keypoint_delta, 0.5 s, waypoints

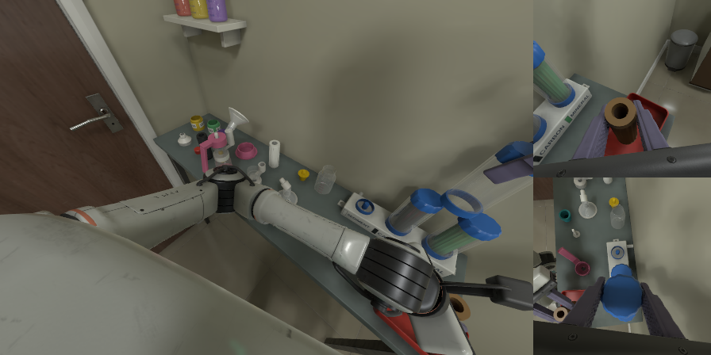R 382 199 202, -19 94 28, 83 0 56, 58. L 332 403 36, 73 68 -7, -10 0 -99, 39. Base. Camera 507, 0 75 66, 100 0 0

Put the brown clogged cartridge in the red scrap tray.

R500500500508499506492499494 L499533500505501536497501462 B500500500
